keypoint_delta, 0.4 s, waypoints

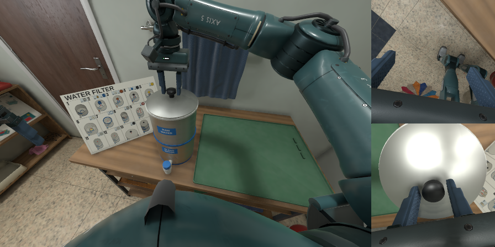R -48 215 376, -1 100 1, -99 -1 15, 40. L -439 258 181, 0 100 1, 95 0 31, 110. Base. Head -8 45. Camera 563, 0 70 71, 100 0 0

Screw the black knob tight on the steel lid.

R499500500460499517542500484 L500500500500500499500500500 B500500500 E504501
